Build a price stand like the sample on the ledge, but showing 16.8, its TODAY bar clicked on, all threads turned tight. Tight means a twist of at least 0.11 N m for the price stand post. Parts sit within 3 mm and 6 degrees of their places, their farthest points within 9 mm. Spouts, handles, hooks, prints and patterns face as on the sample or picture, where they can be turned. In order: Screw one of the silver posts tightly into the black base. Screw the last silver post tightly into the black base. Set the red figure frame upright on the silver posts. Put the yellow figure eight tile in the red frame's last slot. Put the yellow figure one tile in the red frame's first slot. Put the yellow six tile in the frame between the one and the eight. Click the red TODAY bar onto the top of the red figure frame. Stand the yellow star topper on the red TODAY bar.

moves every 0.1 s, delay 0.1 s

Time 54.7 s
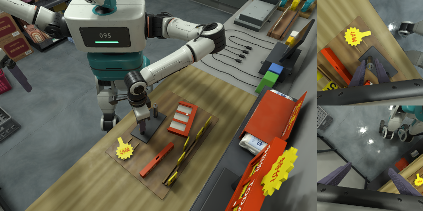C553 R359638371500600500600500499128e325572438 L480680357500600499463501593031e544595392

L500500500500448500500e497492501
L500500500500448500500
L500500500500449500500e496490502
L500500500500449500500
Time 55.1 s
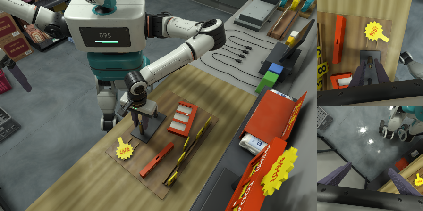C553 R359637371500600500600500499128e325571438 L480680356500600499408500539031e543593393

L499499499500448500500
L500500500500448501500
L500500500500449501500e496489503
L500500500500449500500
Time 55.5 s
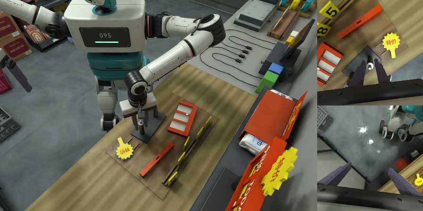C553 R359638371500600500600500499128e325572438 L480680357499600500411499454031e542589394

L500500500500449500500
L500500500500449500500
L500500500500448500500
L500500500500448500500e491487503
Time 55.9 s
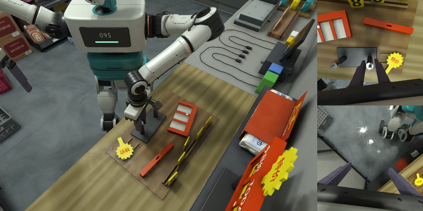C553 R359638371500600500600500499128e325572438 L480680357500600499469499405031e539585394

L500500500501452501500
L500499500500471500500
L501500500500490500500
L500500500
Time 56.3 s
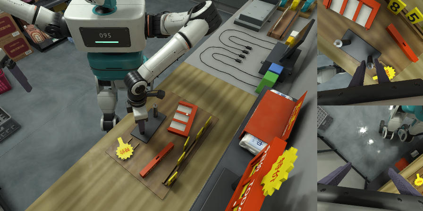C553 R359638371500600500600500499128e325572438 L480680356500600499524499403031e536580396

L500500500500500500497
L500500500500500500496
hold
L500500500500500500497
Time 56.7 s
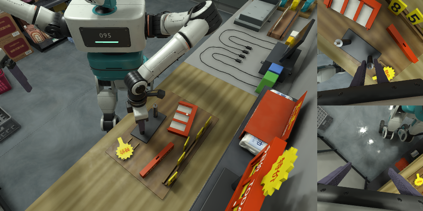C553 R359638371500600500600500499128e325572438 L480680356500600499524499403027e536580396

hold
L500500500500500500497
hold
hold
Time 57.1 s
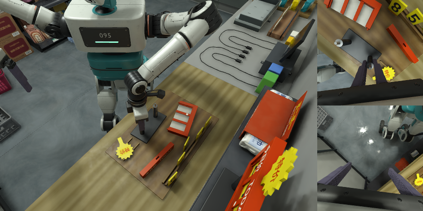C553 R359638371500600500600500499128e325572438 L480680357500600499524500403022e536580396

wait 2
L500500499500522500500
L500500499500544500500
L500500500500551500500
L500500500500551500500
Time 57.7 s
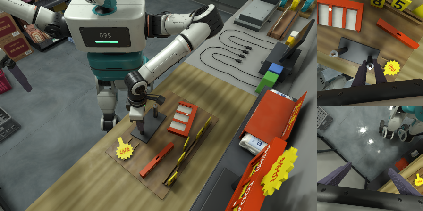C553 R359638371500600500600500499128e325572438 L480680357500600500483500402022e538583395

L500500499500552500500e505508498
L500500499499552500500
L500500499499551500500
L500500499500551500500
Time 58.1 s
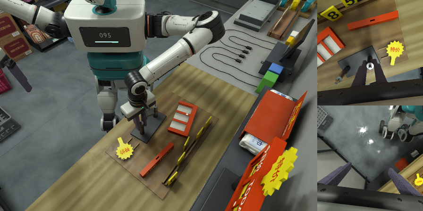C553 R359638372500600500600500499128e324571438 L480680357500600500418499442022e540587394

L500500499500552500500
L500500499499552500500
L500500499499551500500e503504500
L500500499499551500500
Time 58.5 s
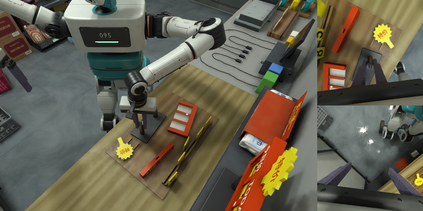C553 R359638371500600500600500499128e324572438 L480680357500600500401500517022e543592393

L500500499499552500500
L500500499500552500500
L500500500500552500500
L500500499499551500500e503505500
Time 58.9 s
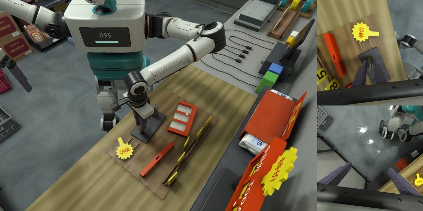C553 R359638371500600500600500499128e324572438 L480680357500600500442500581022e544595392

L500500499499551500500
L500500499500552500500
L500500499500552500500
L500500500499551500500e502504500
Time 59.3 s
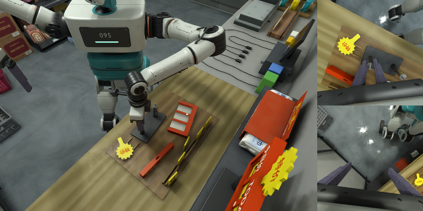C553 R359638372500600500600500499128e324572438 L480680357500600500516500599022e545598392

L500500499499551500500
L500500499500552500500
L500500499500552500500
L500500499499551500500e501502500
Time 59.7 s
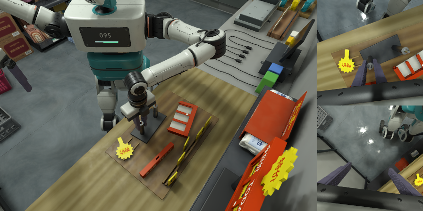C553 R359638372500600500600500499128e325572438 L480680357500600500581500559022e546601392

L500500499499551500500
L500500499499552500500
L500500499499552500500
L500500499499552499500e500503499
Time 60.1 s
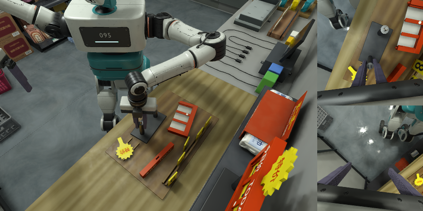C553 R359638371500600500600500499128e324571438 L480680357499600500600501494022e546603391

L500500499499551500500
L500500499500548500508
L500500500500530500500
hold
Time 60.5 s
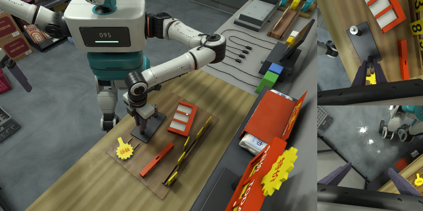C553 R359638372500600500600500499128e324571438 L480680357500600500564500423022e547605391

L500500500499502500500
hold
hold
hold
L500500500501478500500e498495500
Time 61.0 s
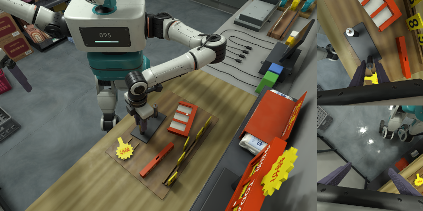C553 R359638371500600500600500499128e324571438 L480680356500600499561500421030e547605391

L500500500501456500500
L499500500500449500500
L499500500500448500500
L500500500500448500500e499494501
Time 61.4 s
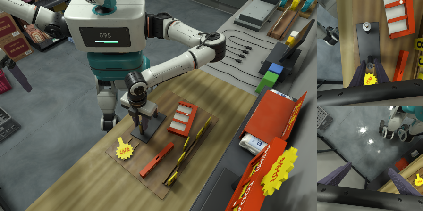C553 R359638371500600500600500499128e324571438 L480680356500600500592500461030e546604391

L500500500500449500500
L500500500500449501500
L501500500500448501500e500494502
L501500500500448500500
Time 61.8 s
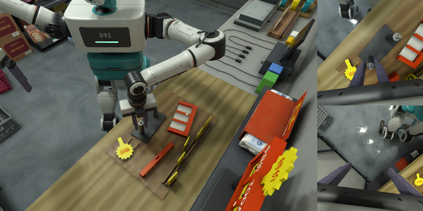C553 R359638371500600500600500499128e325572438 L480680356500600499593500537030e546602391

L499500500500449500500
L499500500500449501500
L500500500500448501500e498493501
L500500501500448500500
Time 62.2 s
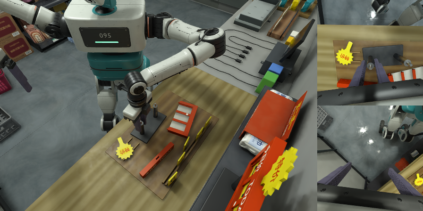C553 R359638371500600500600500499128e325572438 L480680356500600499548501588030e545599392

L500500500500449500500
L500500500500449501500e497493501
L500500500500448501500
L500500500500448500500
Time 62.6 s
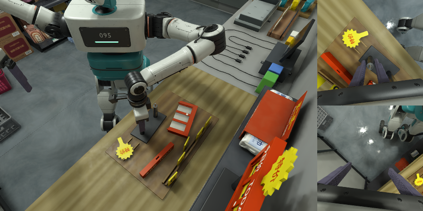C553 R359638371500600500600500499128e324572438 L480680356500600499472501596030e544596392

L500500500500449500500
L500500500500449500500e497491502
L500500500500448500500
L500500500500448500500
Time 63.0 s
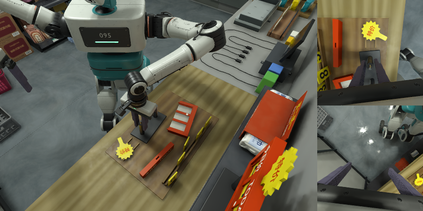C553 R359638371500600500600500499128e324572438 L480680357500600499408500540030e543593393

L500499500500449501500e496490502
L500500500500449501500
L500500500500448500500
L500500501500448500500
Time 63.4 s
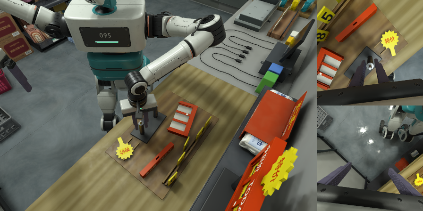C553 R359637371500600500600500500128e325571438 L480680356499600499407499464030e542589394

L500500500500449500500
L500500500500449500500e493489502
L500500500500448500500
L500500500500449500500
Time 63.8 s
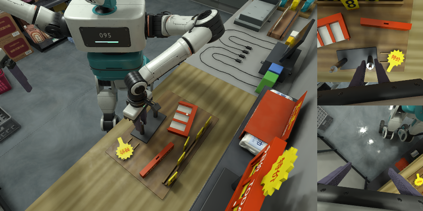C553 R359638371500600500600500499128e324571438 L480680356500600499460499409030e539585394

L500500500500452501500
L500500500500470501500e495492502
L500500500500490500500
hold
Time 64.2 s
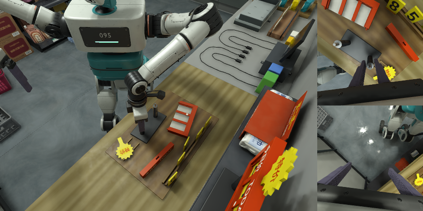C553 R359637371500600500600500499128e324571438 L480680356499600499523499403030e537581395

L500500500501500500497
L500500500500500500496
hold
hold
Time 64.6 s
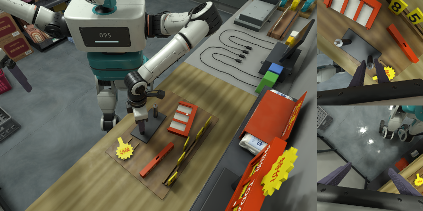C553 R359638371500600500600500499128e324571438 L480680357500600499524500403030e536581395

hold
L500500500500500500497
hold
L500500500500500500497
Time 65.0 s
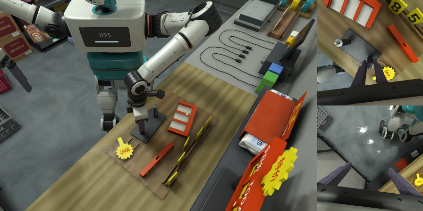C553 R359638371500600500600500499128e324571438 L480680357500600499524499403023e536581395

hold
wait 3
L500500500500522500496
L500500500500544500509
L500500500500551500500
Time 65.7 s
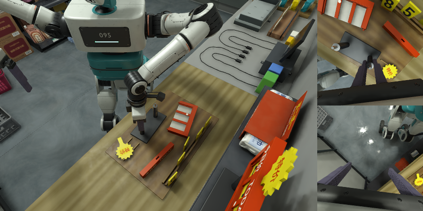C553 R359638371500600500600500499128e324571438 L480680357500600499511499401022e537582395

L500500500500551499500
L500500500500551499500
L500500500500551499500e504508498
L500500500500552500500
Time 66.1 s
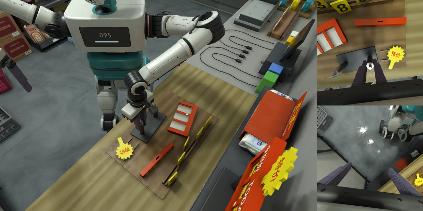C553 R359638371500600500600500499128e324571438 L480680357500600500431500427022e540587394

L500500500500552500500
L500500500500552500500
L500500499500551500500e503506499
L500500499500551500500
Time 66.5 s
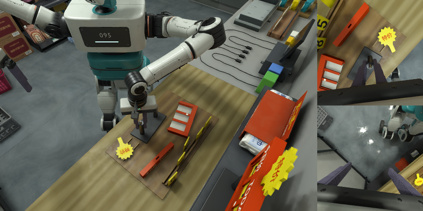C553 R359638371500600500600500499128e324571438 L480680357500600500401500488022e543591393

L500500499499551500500
L499500499499552500500
L499500500500552500500
L499500500500551500500e503505500
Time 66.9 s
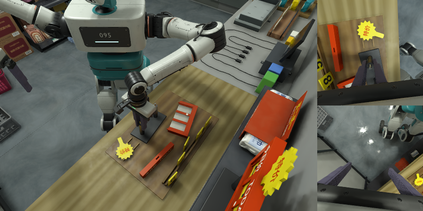C553 R359638371500600500600500499128e324571438 L480680357500600500427500569022e544595392

L499500500500551500500
L499500500500552500500
L499500500500552500500e501505499
L499500500500552500500
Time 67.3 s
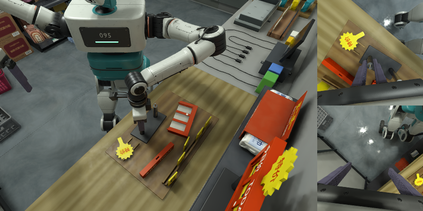C553 R359638371500600500600500500128e324572438 L480681357500600500487500599022e545598392

L499500500499552500500
L499500500499551500500
L499500500500551500500e502503500
L499500500500552500500
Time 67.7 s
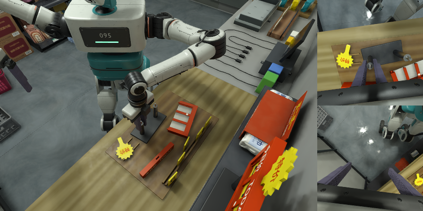C553 R359638371500600500600500500128e325572438 L480681357500600500560500580022e546601392

L499500500500552500500
L499500500500551500500
L499500501500551500500e501503500
L500500501500552500500
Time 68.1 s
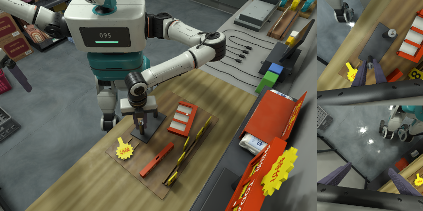C553 R359638371500600500600500499128e325572438 L480681356500600500600500505022e546603391

L500500501499552500500
L500500500499552500500
L500500500500548499510e500502499
L500500500500530499508
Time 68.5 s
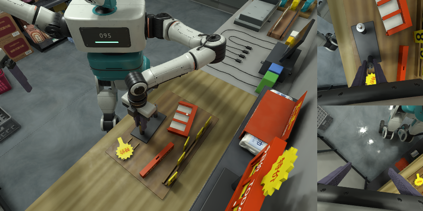C553 R359638371500600500600500499128e325572438 L480681356499600500574500433022e547605391

hold
hold
hold
hold
L500500500500479500500
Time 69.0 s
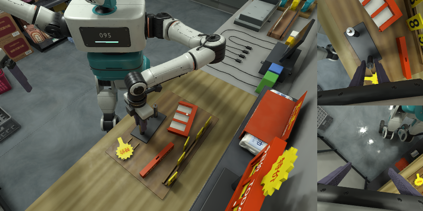C553 R359638371500600500600500499128e324571438 L480681357500600500561500421030e547605391

L500500500500458501500
L500500500500450501500e499494501
L500500500500449500500
L500500500500449500500
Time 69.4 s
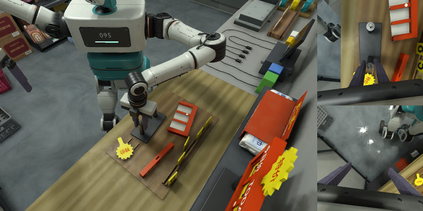C553 R359638371500600500600500499128e324571438 L480681356500600499595500469030e547604391

L500500501500450500500
L500500501500450501500e499495501
L500500500500449501500
L500500500500449500500
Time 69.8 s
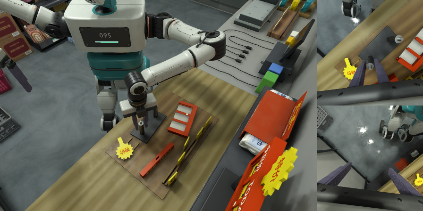C553 R359638371500600500600500499128e324571438 L480681357500600499590500544030e546602391

L500500500500450500500e498493501
L500500500500450501500
L500499500500450501500
L500500500500449500500e498493501
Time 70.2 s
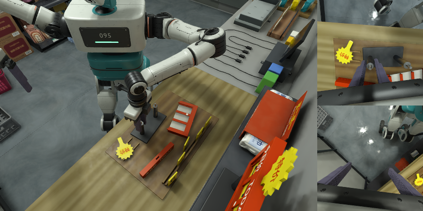C553 R359638371500600500600500499128e325572438 L480681357500600499543501590030e546599392

L500500500500449500500
L500500500500450500500
L500500500500450501500e498493501
L499500500500449501500
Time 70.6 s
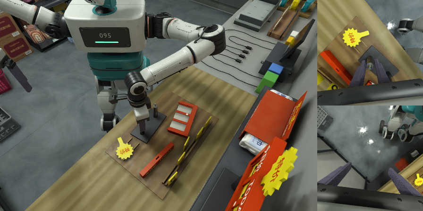C553 R359638371500600500600500499128e325572438 L480681357500600499460501591030e545597392

L500500500500449500500
L500500500500450500500
L500500500500453500500e497491502
L500500500500471500500
